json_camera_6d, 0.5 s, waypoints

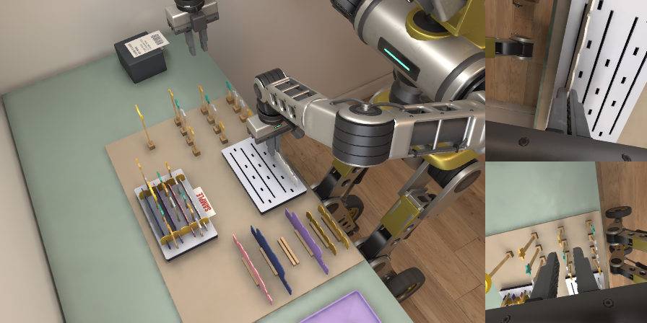R -109 -280 1094, 6 60 80, 88 -41 24, 20. L 76 -30 1092, 7 61 79, -88 40 -23, 2. Base. Camera 920, -6 -60 -80
{"right": {"position": [-0.109, -0.280, 1.094], "rotation": [-0.468, -0.691, 0.552, 0.882, -0.406, 0.240], "gripper": 0.020}, "left": {"position": [0.076, -0.030, 1.092], "rotation": [0.461, 0.679, -0.572, -0.884, 0.405, -0.233], "gripper": 0.002}, "base": [0.000, 0.000, 0.000]}

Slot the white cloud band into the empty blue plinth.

{"right": {"position": [-0.109, -0.280, 1.094], "rotation": [-0.468, -0.691, 0.552, 0.882, -0.406, 0.239], "gripper": 0.020}, "left": {"position": [0.075, -0.031, 1.097], "rotation": [0.466, 0.683, -0.563, -0.882, 0.405, -0.239], "gripper": 0.000}, "base": [0.000, 0.000, 0.000]}
